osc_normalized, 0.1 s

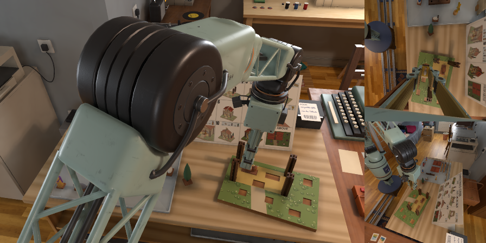R 806 -375 188, -7 9 -99, 98 -16 -8, 20. Base. Camera 185 -286 888, 73 13 -67, 16 -99 -2

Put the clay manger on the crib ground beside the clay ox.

[0.053, -0.091, -0.098, 0.005, 0.009, -0.010, 1.00, 0.000, 0.000, 0.000]
